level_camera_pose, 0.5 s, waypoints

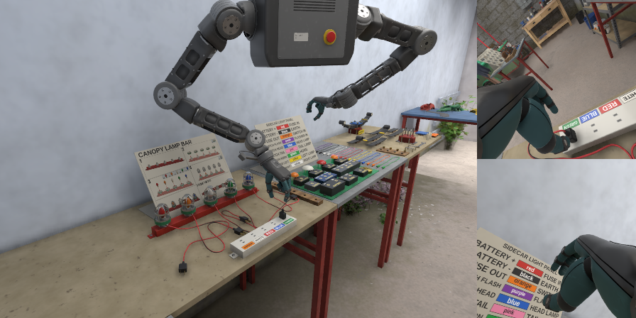R 376 261 1454, -27 82 51, -39 -58 72, 42, tips 15 18 124, 24 75 126, 6 75 125, -10 40 66. L 136 465 930, 6 100 0, -76 5 65, 28, tips 15 -17 124, 15 -77 126, 6 -45 78, -10 -40 66. Base. Camera 588, -1 32 95, 100 2 0
R594565613473582551461442572042t500500500i500500500m500500500r500500500 L534616482506600500424505565028t500500500i500500500m500500500r500500500 B500500500

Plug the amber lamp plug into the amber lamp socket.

L515610479501599484400503509028m500501497
